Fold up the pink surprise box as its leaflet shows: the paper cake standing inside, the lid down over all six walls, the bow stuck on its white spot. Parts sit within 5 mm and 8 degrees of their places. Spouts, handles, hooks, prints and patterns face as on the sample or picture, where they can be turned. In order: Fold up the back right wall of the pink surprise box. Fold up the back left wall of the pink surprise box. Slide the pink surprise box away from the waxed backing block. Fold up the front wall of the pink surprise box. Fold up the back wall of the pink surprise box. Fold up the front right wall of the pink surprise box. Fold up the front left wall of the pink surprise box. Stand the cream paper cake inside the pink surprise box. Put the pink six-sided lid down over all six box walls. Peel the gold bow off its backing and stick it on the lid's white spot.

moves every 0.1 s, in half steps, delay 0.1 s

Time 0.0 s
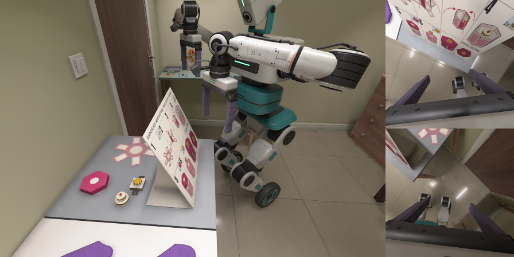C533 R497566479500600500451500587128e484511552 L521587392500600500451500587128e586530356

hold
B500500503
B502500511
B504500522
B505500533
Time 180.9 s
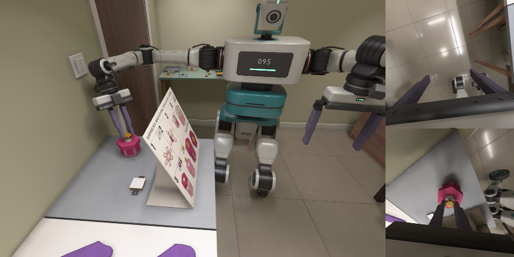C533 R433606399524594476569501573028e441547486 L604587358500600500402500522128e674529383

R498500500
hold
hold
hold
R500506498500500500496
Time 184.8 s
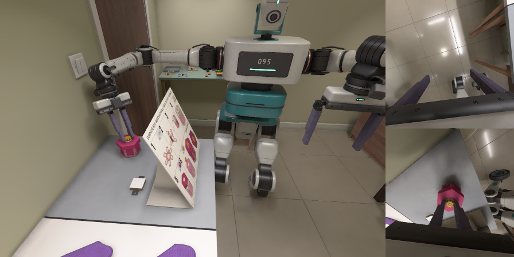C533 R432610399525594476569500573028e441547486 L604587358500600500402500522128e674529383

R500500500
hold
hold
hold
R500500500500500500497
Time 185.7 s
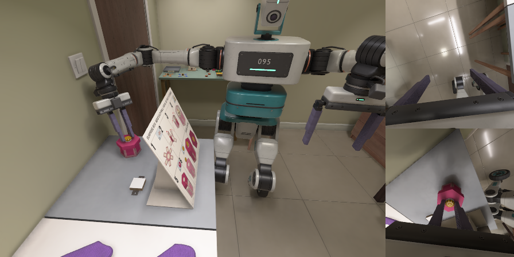C533 R432610399525594476569500573028e441547486 L604587358500600500402500522128e674529383

hold
R500500500500500500497
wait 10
R500502500
R500504500
hold
hold
hold
hold
R500498500
R500494500
R500490500
R500490500
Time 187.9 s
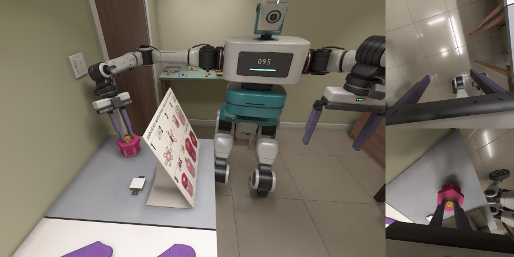C533 R432609399525594476569500573028e441547486 L604587358500600500402500522128e674529383

R500494500
hold
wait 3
R500502500
R500506500
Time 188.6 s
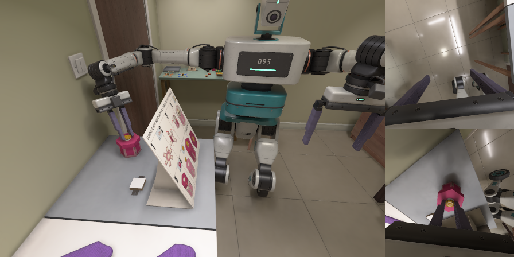C533 R432608399525594476569500573028e441547486 L604587358500600500402500522128e674529383

R500506500
R500506500500500500514
hold
hold
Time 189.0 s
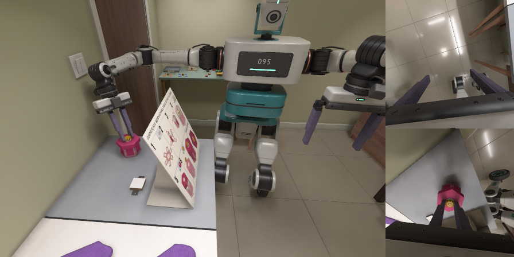C533 R432609399525594476569500573028e441547486 L604587358500600500402500522128e674529383

hold
hold
hold
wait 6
R500476500500500500520
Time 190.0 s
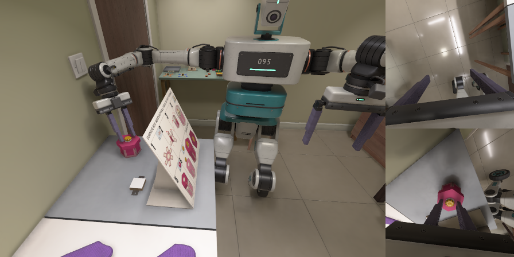C533 R432609399525594476569500573042e441547486 L604587358500600500402500522128e674529383

R504448501
R525428511
R548426523
R550440526
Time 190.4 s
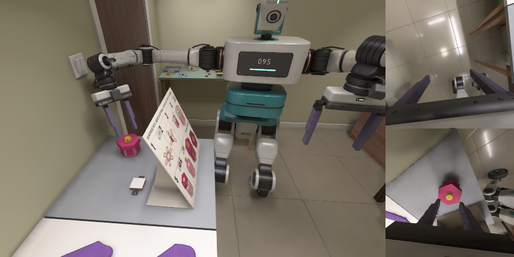C533 R436597401525594476569500572062e441546489 L604587358500600500402500522128e674529383

R543462522
R525484513
R509496504
hold
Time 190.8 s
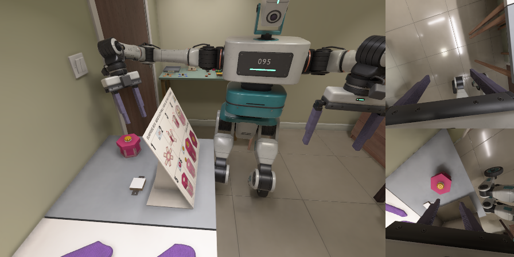C533 R444590405524594476569500572062e442546492 L604587358500600500402500522128e674529383

hold
hold
hold
hold
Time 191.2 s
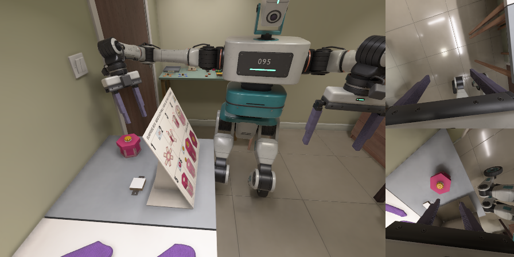C533 R444590404525594476569500573062e442546492 L604587358500600500402500522128e674529383

hold
hold
hold
hold
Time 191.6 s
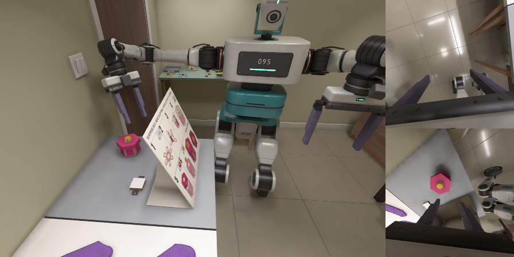C533 R444590404525594476569500573062e442546492 L604587358500600500402500522128e674529383

done
